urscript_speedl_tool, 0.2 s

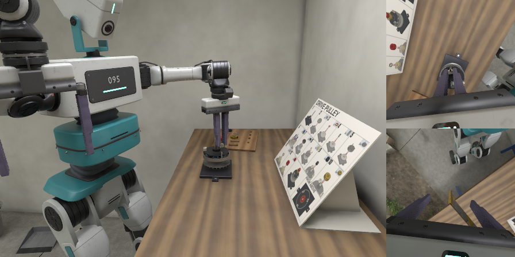R -276 172 418, 0 100 0, 82 0 57, 128. L 89 319 842, 0 100 0, -94 0 -35, 15. Camera 1273, -1 30 95, 100 5 0

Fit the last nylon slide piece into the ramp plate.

speedl(in_tool([0.000, 0.000, 0.000, 0.00, 0.00, 0.00]), a=5) # right
rq_move(0) # right
speedl(in_tool([0.000, 0.002, 0.030, 0.00, 0.00, 0.00]), a=5) # left
rq_move(241) # left
